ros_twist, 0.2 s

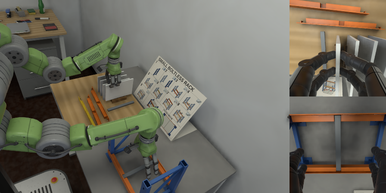R 493 -320 121, 2 -1 -100, -1 100 -1, 126, tips 19 -74 147, 18 74 147, -18 74 147, -18 -74 147. L 571 150 154, 0 1 -100, 0 100 1, 1, tips 18 9 146, 18 -9 146, -18 -9 146, -18 9 146. Base. Camera 176 -666 872, 46 60 -65, 85 -51 13

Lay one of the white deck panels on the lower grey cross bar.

right_twist: {linear: {x: 0.000, y: 0.000, z: 0.000}, angular: {x: 0.00, y: 0.00, z: 0.00}}
right_gripper: {position: 0.126}
right_thumb: {thumb_x: 0.000, thumb_y: 0.000, thumb_z: 0.000}
right_index: {index_x: 0.000, index_y: 0.000, index_z: 0.000}
right_middle: {middle_x: 0.000, middle_y: 0.000, middle_z: 0.000}
right_ring: {ring_x: 0.000, ring_y: 0.000, ring_z: 0.000}
left_twist: {linear: {x: -0.006, y: -0.015, z: 0.041}, angular: {x: 0.20, y: -0.03, z: -0.17}}
left_gripper: {position: 0.000}
left_thumb: {thumb_x: 0.000, thumb_y: 0.000, thumb_z: 0.000}
left_index: {index_x: 0.000, index_y: 0.000, index_z: 0.000}
left_middle: {middle_x: 0.000, middle_y: 0.000, middle_z: 0.000}
left_ring: {ring_x: 0.000, ring_y: 0.000, ring_z: 0.000}
cmd_vel: {linear: {x: 0.000, y: 0.000}, angular: {z: 0.00}}
